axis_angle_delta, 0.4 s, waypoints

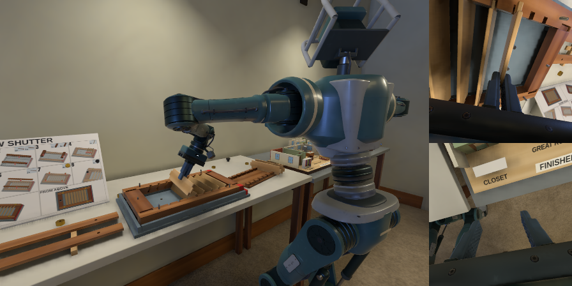R 329 -373 162, 0 0 -100, 10 -100 0, 63. L 354 458 99, -1 50 -86, -13 85 50, 5. Base. Camera -391 695 388, 87 -45 -19, -46 -89 0

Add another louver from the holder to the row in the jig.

left position: 0.0 0.3 -0.6; rotation: -0.30 0.08 -0.95 0.2; gripper: 0.0
base: 0.0 0.0 0.0
